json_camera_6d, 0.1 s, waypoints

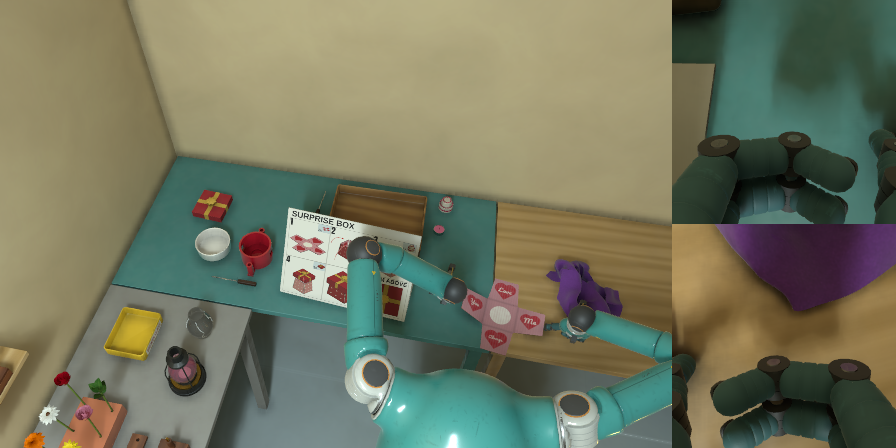R 726 342 1785, 23 36 90, 92 23 -33, 34, tips 0 -73 146, 12 -22 98, -12 -22 98. L 334 215 1852, 1 12 99, 96 29 -4, 32, tips 0 71 147, 12 22 98, -12 22 98. Base. Camera 1647, -1 -62 -79
{"right": {"position": [0.726, 0.342, 1.785], "rotation": [0.330, -0.903, 0.276, 0.915, 0.234, -0.328], "gripper": 0.034, "thumb": [0.000, -0.073, 0.146], "index": [0.012, -0.022, 0.098], "middle": [-0.012, -0.022, 0.098]}, "left": {"position": [0.334, 0.215, 1.852], "rotation": [0.291, -0.950, 0.111, 0.957, 0.288, -0.040], "gripper": 0.032, "thumb": [0.000, 0.071, 0.147], "index": [0.012, 0.022, 0.098], "middle": [-0.012, 0.022, 0.098]}, "base": [0.000, 0.000, 0.000]}

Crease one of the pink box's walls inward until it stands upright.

{"right": {"position": [0.726, 0.342, 1.787], "rotation": [0.327, -0.903, 0.277, 0.916, 0.231, -0.329], "gripper": 0.036, "thumb": [0.000, -0.075, 0.146], "index": [0.012, -0.022, 0.098], "middle": [-0.012, -0.022, 0.098]}, "left": {"position": [0.375, 0.205, 1.800], "rotation": [0.291, -0.950, 0.111, 0.936, 0.307, 0.173], "gripper": 0.037, "thumb": [0.000, 0.076, 0.145], "index": [0.012, 0.022, 0.097], "middle": [-0.012, 0.022, 0.097]}, "base": [0.000, 0.000, 0.000]}
